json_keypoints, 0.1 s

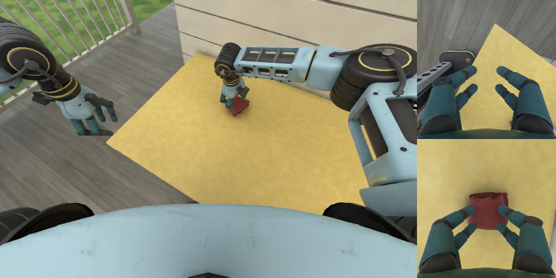R 561 -112 861, 20 -25 -95, 59 -74 32, 37, tips 19 -26 131, 19 26 131, -19 27 131, -19 -27 131. L 362 308 970, 0 0 -100, 100 0 0, 32, tips 18 25 131, 19 -24 131, -19 -24 131, -19 24 131. Base. Head 0 62. Camera 118 1 1344, 47 0 -88, 0 -100 0
{"right": {"points": [537.4, -82.1, 974.8, 544.3, -91.0, 852.0, 577.9, -133.0, 870.0], "thumb": [18.9, -26.4, 131.0], "index": [18.6, 26.5, 130.9], "middle": [-18.6, 26.6, 130.9], "ring": [-18.6, -26.9, 131.0]}, "left": {"points": [361.7, 308.5, 1090.3, 388.3, 308.4, 970.4, 335.9, 308.3, 970.3], "thumb": [18.5, 24.5, 131.3], "index": [18.6, -24.1, 131.4], "middle": [-18.6, -24.2, 131.3], "ring": [-18.6, 24.4, 131.0]}, "base": [0.0, 0.0, 0.000], "head": [-0.001, 1.082]}

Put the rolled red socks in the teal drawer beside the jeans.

{"right": {"points": [532.5, -74.7, 964.5, 540.0, -85.7, 841.8, 573.5, -128.0, 861.1], "thumb": [18.9, -27.2, 131.3], "index": [18.6, 27.0, 131.2], "middle": [-18.6, 27.2, 131.2], "ring": [-18.6, -27.4, 131.3]}, "left": {"points": [361.7, 308.4, 1090.3, 388.5, 308.4, 970.4, 335.7, 308.3, 970.2], "thumb": [18.5, 23.9, 131.5], "index": [18.6, -24.5, 131.5], "middle": [-18.6, -24.5, 131.4], "ring": [-18.6, 24.2, 131.7]}, "base": [0.0, -0.1, 0.000]}
